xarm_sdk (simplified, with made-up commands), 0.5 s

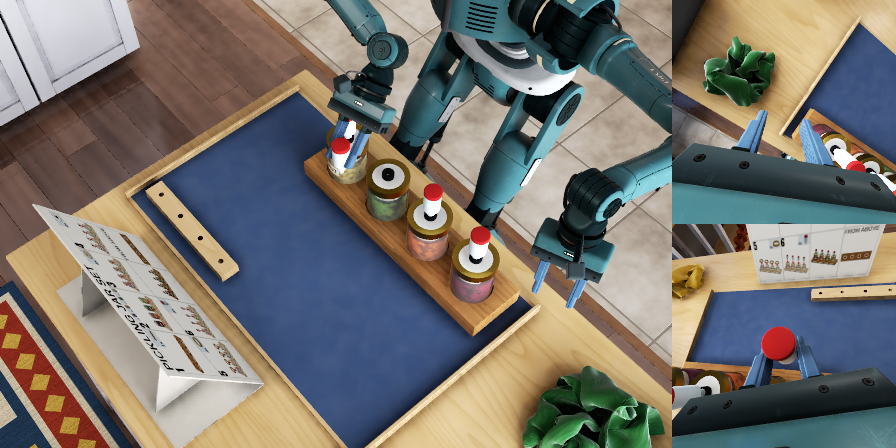R 506 89 225, 69 17 -71, 24 -97 -1, 31. L 444 542 261, 25 9 -97, 35 -94 0, 46. Base. Camera 1124 849 1497, -34 -43 -84, -76 65 -2
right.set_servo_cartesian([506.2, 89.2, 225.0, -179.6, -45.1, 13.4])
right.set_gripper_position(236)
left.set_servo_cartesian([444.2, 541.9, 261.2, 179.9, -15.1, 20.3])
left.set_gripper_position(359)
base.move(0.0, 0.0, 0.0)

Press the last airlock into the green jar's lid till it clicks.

right.set_servo_cartesian([432.9, 132.6, 224.1, -179.6, -44.9, 13.4])
right.set_gripper_position(137)
left.set_servo_cartesian([444.3, 541.9, 261.3, 179.9, -15.1, 20.3])
